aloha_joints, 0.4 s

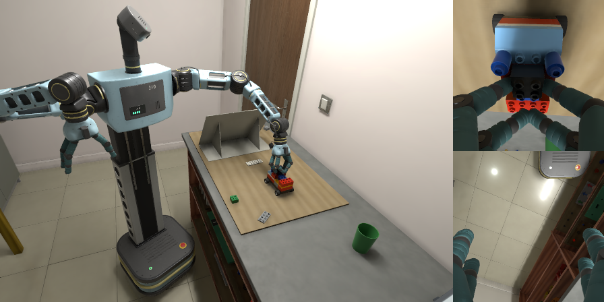R joints 154 79 -129 124 -67 105 133, 349 -321 1253, 0 0 -100, 0 100 0, 112, tips 19 -66 131, 19 66 131, -19 66 131, -19 -66 131. L joints 92 57 -122 67 -66 42 70, 590 418 980, 34 -15 -93, 35 94 -3, 25, tips 18 19 130, 19 -22 131, -19 -4 127, -19 6 127. Torso joints 839. Base. Camera 1088 -484 1702, -59 61 -53, 70 72 4
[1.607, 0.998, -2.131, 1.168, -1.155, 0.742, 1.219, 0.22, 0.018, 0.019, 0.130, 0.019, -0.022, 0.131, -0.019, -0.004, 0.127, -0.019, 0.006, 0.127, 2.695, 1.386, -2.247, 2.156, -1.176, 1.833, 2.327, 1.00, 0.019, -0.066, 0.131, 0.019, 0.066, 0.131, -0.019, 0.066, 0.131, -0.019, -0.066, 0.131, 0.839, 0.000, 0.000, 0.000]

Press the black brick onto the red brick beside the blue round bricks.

[1.620, 1.005, -2.133, 1.181, -1.164, 0.747, 1.229, 0.28, 0.018, 0.024, 0.130, 0.019, -0.026, 0.131, -0.019, -0.009, 0.127, -0.019, 0.011, 0.127, 2.695, 1.386, -2.247, 2.156, -1.176, 1.833, 2.327, 1.00, 0.019, -0.066, 0.131, 0.019, 0.066, 0.131, -0.019, 0.066, 0.131, -0.019, -0.066, 0.131, 0.839, 0.000, 0.000, 0.000]
